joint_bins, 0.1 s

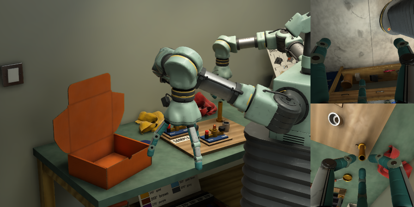R joints 110 54 -119 81 -105 95 -154, 537 -419 143, 0 0 -100, 85 -52 0, 33, tips 0 -24 147, 21 12 146, -21 12 146. L joints 113 20 62 105 18 128 91, 183 581 335, 0 0 -100, 0 -100 0, 142, tips 0 82 147, 71 -41 147, -71 -41 147. Torso joints 393. Base. Camera -419 1669 913, 50 -80 -33, -85 -53 0

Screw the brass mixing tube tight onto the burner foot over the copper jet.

123 129 129 129 128 122 132 60 128 128 128 128 128 128 128 128 128 128 128 128 128 128 128 128 255 128 128 128 128 128 128 128 128 128 128 128 128 128
